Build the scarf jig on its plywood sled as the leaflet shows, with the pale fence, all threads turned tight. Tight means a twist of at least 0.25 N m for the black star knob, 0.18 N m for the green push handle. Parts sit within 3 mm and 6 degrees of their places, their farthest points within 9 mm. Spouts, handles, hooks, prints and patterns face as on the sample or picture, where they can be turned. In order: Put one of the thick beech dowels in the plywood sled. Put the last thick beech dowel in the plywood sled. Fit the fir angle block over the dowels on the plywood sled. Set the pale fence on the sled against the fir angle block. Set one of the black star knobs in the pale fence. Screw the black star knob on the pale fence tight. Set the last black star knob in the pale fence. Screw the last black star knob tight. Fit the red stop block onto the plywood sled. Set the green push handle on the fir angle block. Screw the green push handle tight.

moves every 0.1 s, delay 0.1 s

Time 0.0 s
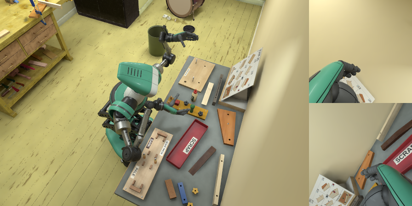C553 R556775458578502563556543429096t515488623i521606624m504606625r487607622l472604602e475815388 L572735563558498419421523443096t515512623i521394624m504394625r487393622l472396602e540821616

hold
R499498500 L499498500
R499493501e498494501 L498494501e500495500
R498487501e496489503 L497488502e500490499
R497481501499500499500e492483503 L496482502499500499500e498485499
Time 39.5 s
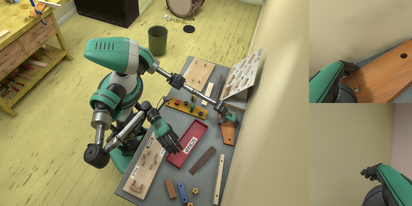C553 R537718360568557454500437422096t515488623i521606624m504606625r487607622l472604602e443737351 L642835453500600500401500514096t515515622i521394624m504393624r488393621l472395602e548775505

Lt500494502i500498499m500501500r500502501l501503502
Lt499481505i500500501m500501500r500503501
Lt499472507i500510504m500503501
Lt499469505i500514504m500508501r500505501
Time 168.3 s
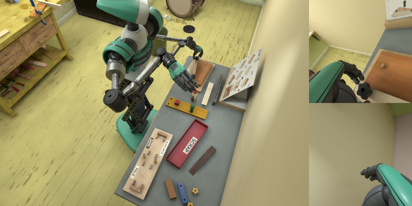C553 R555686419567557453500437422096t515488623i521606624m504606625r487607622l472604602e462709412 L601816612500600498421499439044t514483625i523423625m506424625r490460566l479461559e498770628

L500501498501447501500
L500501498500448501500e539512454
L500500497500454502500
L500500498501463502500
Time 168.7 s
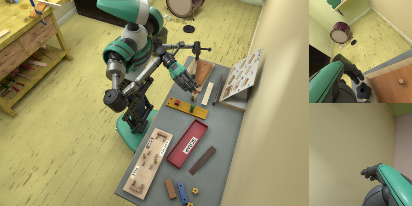C553 R555686419567557453500437422096t515488623i521606624m504606625r487607622l472604602e462709412 L601816612501600499484499401044t514483625i523423625m506424625r490460566l479461559e511779607

L500500498501475501500
L500500499500484501500
hold
hold
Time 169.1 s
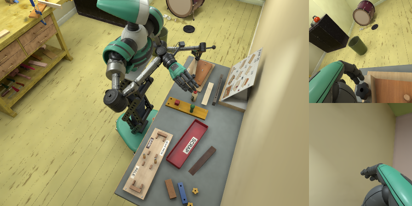C553 R555686419567557453500437422096t515488623i521606624m504606625r487607622l472604602e462709412 L601816612500600499517499401044t515483625i523423625m506424625r490460566l479461559e521779598

L499500499500500500500
hold
hold
L500500500500501500500t500497500i500502500m501503500
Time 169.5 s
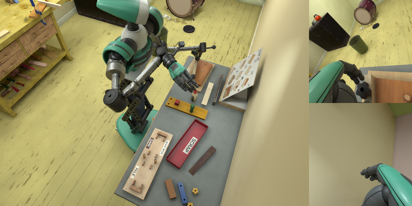C553 R555686420567557453500437422096t515488623i521606624m504606625r487607622l472604602e462709412 L601816612500600499518499402044t515483625i523423625m506424625r490460566l479461559e521779597

L500500500500503500500t500491500i500508500m501509500
L500500500500507500500t500488500i500512500m500512500
L500500500500514500500t500489500i500512500m500508500
L500499501500529500500t500499499i500500499m500502499
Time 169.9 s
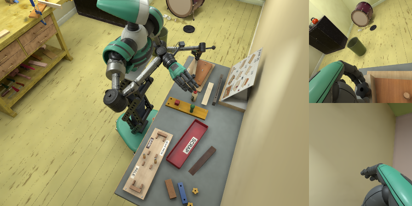C553 R555686420567557453500437422096t515488623i521606624m504606625r487607622l472604602e462709412 L601816612500600500511500401030t515476625i524431626m506431626r490460566l479461559e520779598

L500500501500545500500t501495498i500500499m500503498e467497539
L500500500500553500500t501490497i499502499m500505498r500500497l500499498
L500499500500554500500t501487497i499505499m500506498l501500497
L500499500499554500500r500500497l501499497e469477552
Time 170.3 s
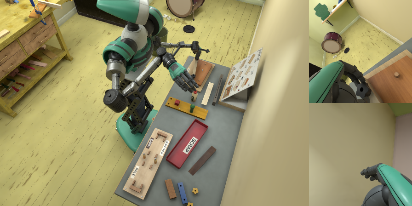C553 R555686419567557453500437422096t515488623i521606624m504606625r487607622l472604602e462709412 L601816612499600500449499414029t515475624i524431625m506431626r490460564l479461558e508778612

L501499501499555500500t500489498r500500497l501499498
L501499500499555499500l500500498
L500499500499554499500r500500497l500500498
L500499500499553499500e505448550
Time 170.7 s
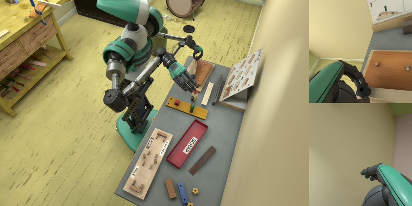C553 R555686420567557453500437422096t515488623i521606624m504606625r487607622l472604602e462709412 L600816612498600500406498466029t516475624i523431625m506432625r490460561l479460555e498766632

L500499500499552500500t500489497i500505499m500507498r500499497l500499498
L500499500499548500500
L501499501499544500500e529459521
L501499501500542500500r500499498l500499498
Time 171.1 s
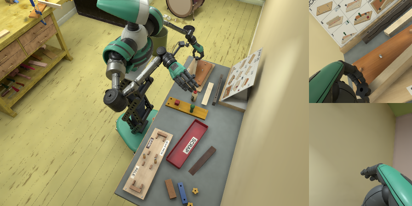C553 R555686420567557453500437422096t515488623i521606624m504606625r487607622l472604602e462709412 L600816612498600500408499539029t515475624i524431625m506431626r490459558l478459553e504744651

L501499500500543500500
L500499500499545500500
L500499500499549500500t499489498r499498499
L501499500499552500500
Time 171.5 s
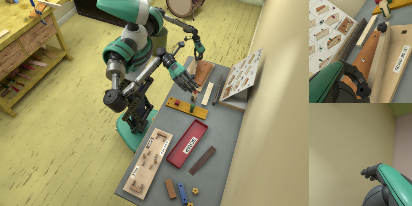C553 R555686419567557453500437422096t515488623i521606624m504606625r487607622l472604602e462709412 L600817612499600500455499589029t515475624i524432625m507431626r490459556l478459551e515739652

L501499500500553500500
L500499500500552500500
L500499500500547500500
L500499500500539500500
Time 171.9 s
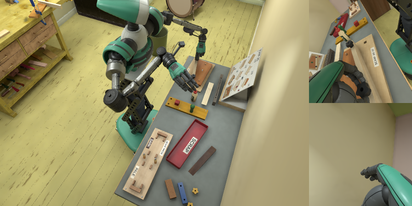C553 R555686420567557453500437422096t515488623i521606624m504606625r487607622l472604602e462709412 L600816612499600500520500598029t515475624i524431625m507431626r490457556l478458551e532742645

L500499500500528500500
L500499500501518500500
L500499500501509500500
hold
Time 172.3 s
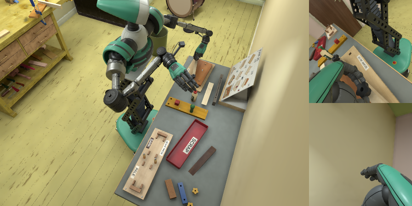C553 R555686420567557453500437422096t515488623i521606624m504606625r487607622l472604602e462709412 L601816612500600500561500579029t515475624i524431625m507431626r490457556l478458551e541744637

hold
L500499500500498500500t500491498i499504499m500506498
L500499500500496500500t500496499i500502499m500503499
L500499500500490500500t500501500i500499500m500499500
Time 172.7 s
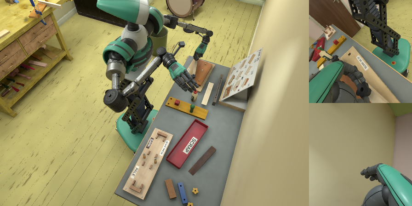C553 R555686420567557453500437422096t515488623i521606624m504606625r487607622l472604602e462709412 L601816612499600500560500580029t515475624i524431625m507431626r490457556l478458551e541745637

L500499500500481500500t500501500i500499500m500499500
L500499500500467500500t500502500i500498500m500498500
L499500500500456500500t500502500i500498500m500498500
L499500501500451500500t500505500i500495500m500495500
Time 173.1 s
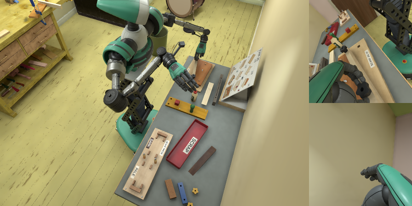C553 R555686419567557453500437422096t515488623i521606624m504606625r487607622l472604602e462709412 L601816612499600500537500593032t514477624i525430625m507429626r490457556l478458551e536743641

L499500500500449499500t501506500i499494500m500494499r500501502l500501501
L499499500500449499500i499496500r500502506l501502505
L499500501500449499500m500498500r500501505l501501504
L500500501500451500500r501502504l500501503
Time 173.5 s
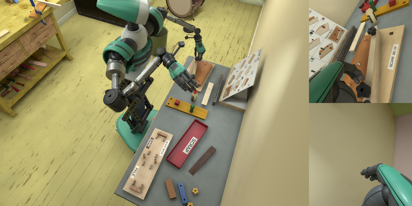C553 R555686420567557453500437422096t515488623i521606624m504606625r487607622l472604602e462709412 L600816613499600501457499590044t515483624i524424625m507423625r490459560l478460554e520738651

L500500500500455500500r501502504l501502503e469508502
L499500499500457499500e466526493
L500500499500456499500r500500502l501501502
L500499500500455499500r499500502e472542477
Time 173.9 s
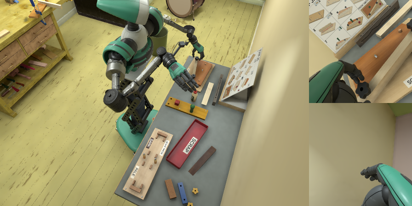C553 R555686420567557453500437422096t515488623i521606624m504606625r487607622l472604602e462709412 L600816613498600500411499546045t515483624i524424625m507423626r491461564l479462558e507740653

L500500500500453500500r499499501l500499501
L500501500501449500500r500499501
L501501499501447500500l500499501
L501501498501446500500r500500501
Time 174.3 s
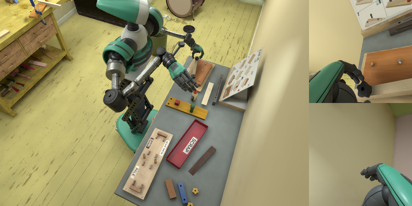C553 R555686420567557453500437422096t515488623i521606624m504606625r487607622l472604602e462709412 L600816613499600499402499478045t515483624i524424625m507423626r490460565l479461559e497759640

L500501498501446501500
L500501498501446501500e528529450
L500500497500447501500
L500500497500447501500
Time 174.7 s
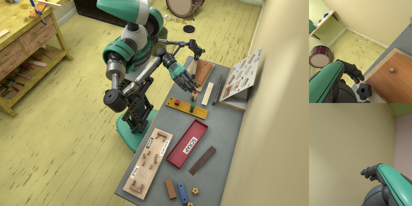C553 R555686419567557453500437422096t515488623i521606624m504606625r487607622l472604602e462709412 L601816613501600499446499416045t515483624i524424625m507423626r490460566l479461559e503775619

L500500497500452502500
L500500496501459502500
L500500497501471501500
L500500498500482501500
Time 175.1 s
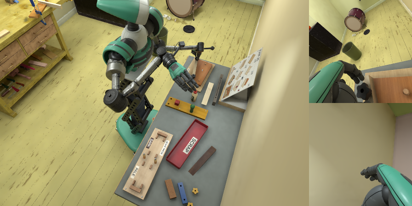C553 R555686419567557453500437422096t515488623i521606624m504606625r487607622l472604602e462709412 L601816612501600500507499400045t515483624i524424625m507423626r490460566l479461559e517779601

L500500499500491501500
hold
hold
L500499499500500500500
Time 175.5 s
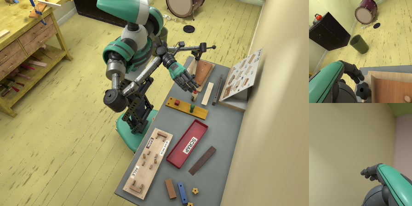C553 R555686420567557453500437422096t515488623i521606624m504606625r487607622l472604602e462709412 L601816612500600500519500402045t515483624i524424625m507423626r490460566l479461559e522779597

Lt500499500m500502500e501499504
Lt500493500i500506500m500507500
L500500500500502500500t500488500i500511500m500513500
L500500501500506500500t500488500i500511500m500513500
L500499501499511500500t500497500i500504500m500502499
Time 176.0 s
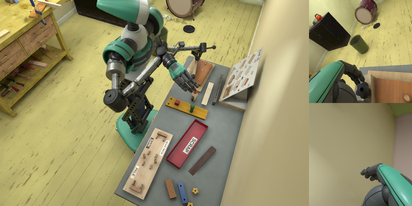C553 R555686419567557453500437422096t515488623i521606624m504606625r487607622l472604602e462709412 L601816611500600500519500402037t515479625i524427625m507427626r490460566l479461559e522779598

L500500500499525500500t500497499i500499500m499502498r500500499
L500500500500541500500t500491497i499500499m499503497r500500497l500499498
L500500500500551500500t500489497i499503499m500505498l501500497e462493545
L499500501500554500500r500500497l501500497
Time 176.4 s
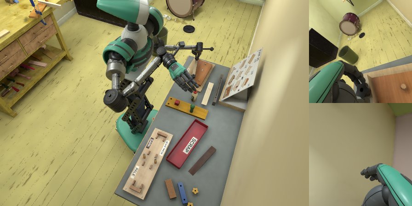C553 R555686419567557453500437422096t515488623i521606624m504606625r487607622l472604602e462709412 L601816612500600499492499400030t516476625i524431626m506431626r490460566l479461559e514779606

L499499501500555500500t500489497i500505499m500507498r500500497l501499498
L500499501500555499500r500500497l501500498e471472551
L500499501499545499500t499489498r500500497l500500498
L500498500499530499500r500500497l500500498
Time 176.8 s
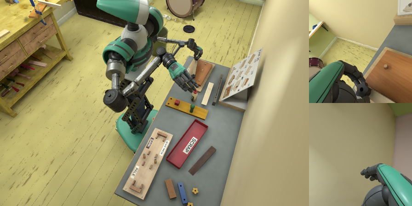C553 R555686420567557453500437422096t515488623i521606624m504606625r487607622l472604602e462709412 L600816612499600500418499442028t516475624i524432625m506431625r490460561l479460555e500771626

L500499500500521500500
L501499500500518500500t498490497r500499498l500499498
L500499501499518500500t498493499i500503500m500505499r500499498
L500499501499518499500t498493498
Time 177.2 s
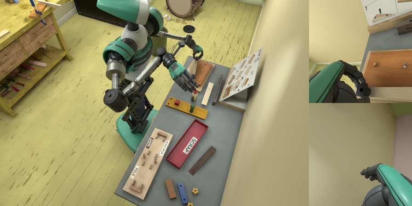C553 R555686420567557453500437422096t515488623i521606624m504606625r487607622l472604602e462709412 L600816612499600500403499476028t516475624i524432625m506431625r490460558l479460553e497763636

L500499501500527500500r500499499l500499499
L500500501500541500500i499503499
L500500501500547500500
L500500501500544500500t500491498i499504499m500506498r499499499
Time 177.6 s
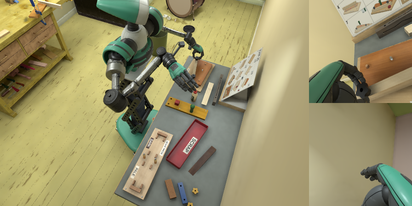C553 R555686419567557453500437422096t515488623i521606624m504606625r487607622l472604602e462709412 L600816612499600500401499517029t515475624i524432625m506431626r490459557l478459551e500751646

L500500501500541501500t500489498m500507498
L501500501500541501500r499499499
L501499501499543500500
L500499501499546500500i500505499
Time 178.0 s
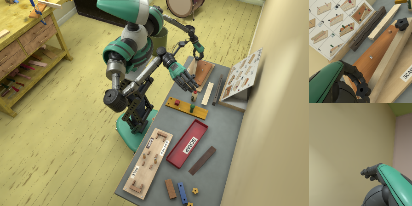C553 R555686419567557453500437422096t515488623i521606624m504606625r487607622l472604602e462709412 L600817612499600501429498571028t516475624i523432625m506431626r490458556l478458551e512737654

L500500500499551500500
L501500500500554501500
L501499500500554501500
L500499500500550501500
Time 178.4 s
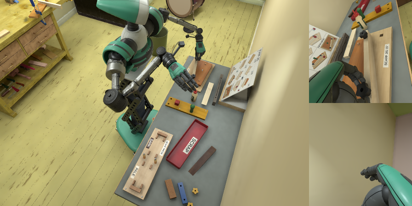C553 R555686420567557453500437422096t515488623i521606624m504606625r487607622l472604602e462709412 L600817612500600500493500600028t516475624i524432625m506432626r489458556l478458551e526739649

L500499500500543501500
L500499500500534501500
L500499500501523501500t498489497r500499500
L500499500501514500500
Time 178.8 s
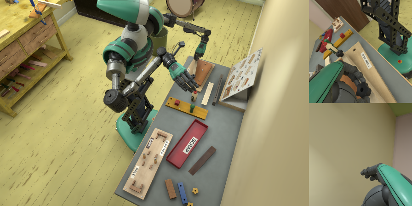C553 R555686419567557453500437422096t515488623i521606624m504606625r487607622l472604602e462709412 L600817612500600499553501585028t516475624i524432625m506431626r489458556l478458551e539744639

hold
hold
L500499499500498501500t498492498i499503499m500505498
L500499500500495501500t499497499i500501499m500502499
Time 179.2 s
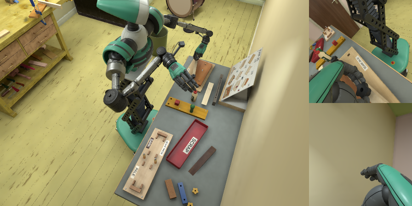C553 R555686420567557453500437422096t515488623i521606624m504606625r487607622l472604602e462709412 L600816612500600500563500578028t515475624i524432625m506431626r490457556l478458551e541744637

L500500500500489500500t501500500i500499500m500499500
L500499500500481500500t501501500i500499500m500499500
L500499500500468500500t501502500i500498500m500499500
L500500500500456500500t500502500i500498500m500498500
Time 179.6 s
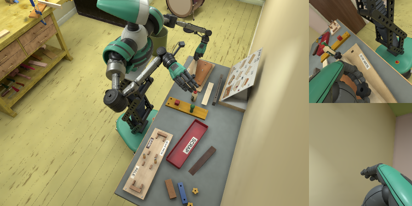C553 R555686420567557453500437422096t515488623i521606624m504606625r487607622l472604602e462709412 L600816612499600500549500587031t516476624i524431625m507430626r490457556l478458551e538744639

L500500500500450500500t500504500i500495500m500495500
L499500500500449500500t500506500i500493500m500494500r500500503l500500503e457496521
L499500501500448500500i500495500r500502506l500501504
L499500502501447499500t500503500r500501504
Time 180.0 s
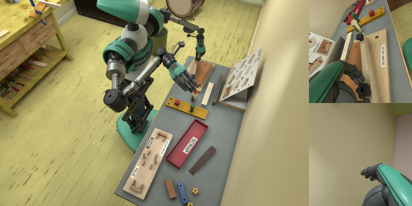C553 R555686420567557453500437422096t515488623i521606624m504606625r487607622l472604602e462709412 L600817612498600500484500599040t515480624i524426625m507425626r490457557l478458552e524740649

L500500501501449499500m500500499r500502505l501503504e463498509
L499500499500452499500l501502503e462517497
L499500499500454500500i499500500r500502503l501501503e463532487
L500500500500454500500r500500502
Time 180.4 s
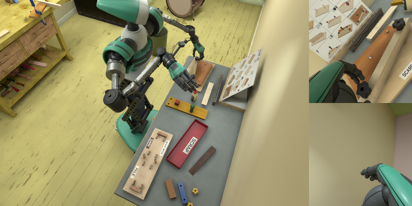C553 R555686419567557453500437422096t515488623i521606624m504606625r487607622l472604602e462709412 L600817613498600500427498569045t515483624i524423625m507423625r490459563l478461557e508742652

L501500500500453499500r500500502l500500502e474544470
L500500499501450499500
L500500499501447500500
L501500498501446500500
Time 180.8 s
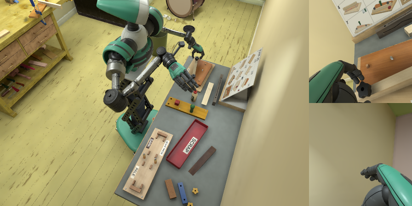C553 R555686420567557453500437422096t515488623i521606624m504606625r487607622l472604602e462709412 L600816613499600499400499509045t515483624i523423625m507424625r490460566l478461559e496759640

L501501498501446501500
L500501498501446501500
L500501498501446501500e532523449
L501500497501446501500
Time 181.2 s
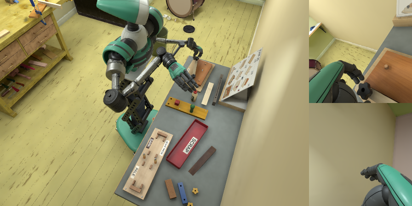C553 R555686419567557453500437422096t515488623i521606624m504606625r487607622l472604602e462709412 L600816613500600498429499430045t515483624i523423625m507424625r490460566l478461560e500775618

L501500497501447501500
L500500496500454501500e539503462
L500499496500463502500e533498476
L500499497500474502500e525496486
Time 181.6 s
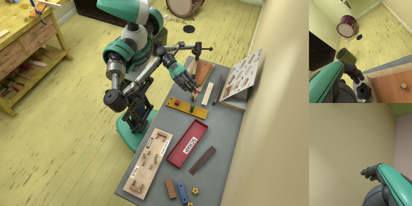C553 R555686419567557453500437422096t515488623i521606624m504606625r487607622l472604602e462709412 L601816612501600499495499400045t515483624i523423625m507424625r490460566l478461560e515780600

L500499499501484501500
hold
L500500499500498500500
hold
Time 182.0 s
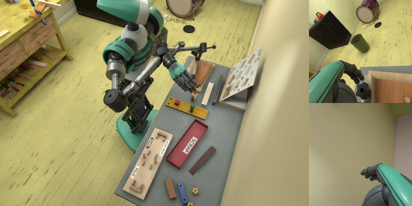C553 R555686420567557453500437422096t515488623i521606624m504606625r487607622l472604602e462709412 L601816612500600500521500402045t515483624i523423625m507424625r490460566l478461560e522779596

hold
L500499500500501500500t500497500i500502500m500502500
L500499500500503500500t500492500i500508500m500508500
L500500500500507500500t500488500i500511500m500512500
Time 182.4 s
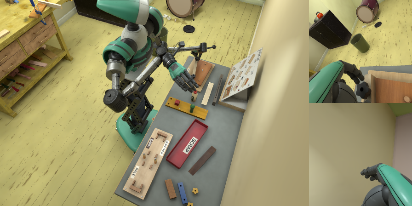C553 R555686419567557453500437422096t515488623i521606624m504606625r487607622l472604602e462709412 L601816612500600499521499402042t515482624i523424625m507425625r490460566l478461560e522779596

L500500500500514500500t500489500i500511500m500511500
L500500501500530500500t500500499i500499500m500499500
L500500500500546500500t500496498i500499499m499500498r500500498l501499498
L500500500500554500500t500491497i500501499m499502498r500500497e461493547
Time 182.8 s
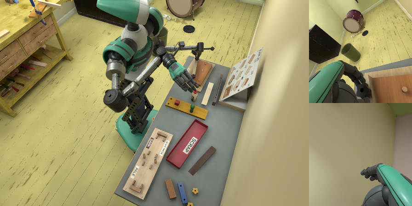C553 R555686419567557453500437422096t515488623i521606624m504606625r487607622l472604602e462709412 L601816612500600499489499401031t516477624i524431626m507431626r490460566l478461560e517779601

L500500501500555500500i500503499r500500497l501499497
L500499501500555500500t500490498i499505499m500505499r500500497
L500499501499556500500r500500497l501500498e473471553
L500499501499556500500t499491498r500500497l500500498
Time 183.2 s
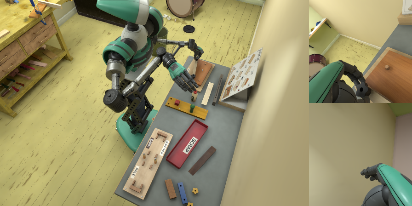C553 R555686419567557453500437422096t515488623i521606624m504606625r487607622l472604602e462709412 L600817612499600500421499438029t516475624i523431625m506431625r490460562l479460557e502774620

L500499501499555500500r500500497l500500498
L500499501499554499500l500500498e504449551
L500499501499553499500r500499497l500499498
L500499501499549500500e527445537
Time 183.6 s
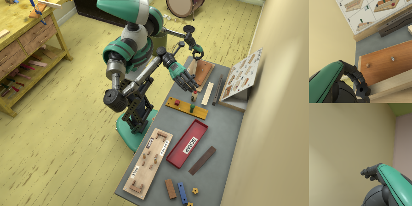C553 R555686420568557453500437422096t515488623i521606624m504606625r487607622l472604602e462709412 L600817612498600500400498503029t516475624i523431625m506431625r490460559l479460554e498757642

L501499501499545500500m500506498l500499498
L501499502499543500500e529478509
L501499502500544500500r500499499l500499498
L501499501499546500500
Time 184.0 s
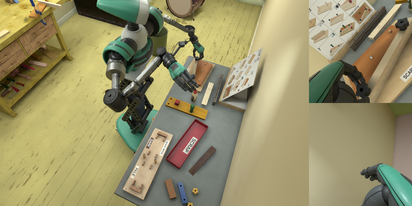C553 R555686420567557453500437422096t515488623i521606624m504606625r487607622l472604602e462709412 L600817612499600501429499571028t516475624i523431625m506431625r490459557l478459552e509739653

L501499500499550500500
L501499500499554500500t499491498m501505499r500499499
L501499500500555500500
L501499500500553500500
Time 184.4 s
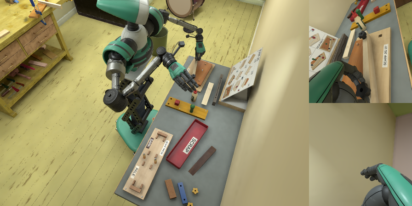C553 R555686420567557453500437422096t515488623i521606624m504606625r487607622l472604602e462709412 L600817612499600500495500600029t516475624i523432625m506431625r490458556l478458551e523741649

L501499500500547500500
L501499499500540500500
L501499499501528500500
L500499499501518500500
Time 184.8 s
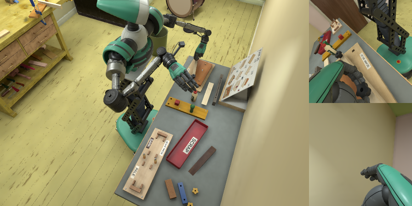C553 R555686419567557453500437422096t515488623i521606624m504606625r487607622l472604602e462709412 L600817612500600499556501583029t516475624i523432625m507431625r490458556l478458550e538744639

L500499500501509500500
hold
hold
L500499499500498500500t499494499i500502500m500503499
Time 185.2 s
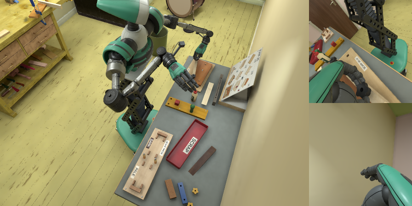C553 R555686420567557453500437422096t515488623i521606624m504606625r487607622l472604602e462709412 L600817612500600500565500576029t516475624i523432625m507431625r490458556l478458550e541745636

L501499499500495501500t500499500i500501500m500501500
L501499500500489500500t500501500i500499500m500499500
L500500500500481500500t500501500i500498500m500498500
L500500500500467500500t500502500i500498500m500498500
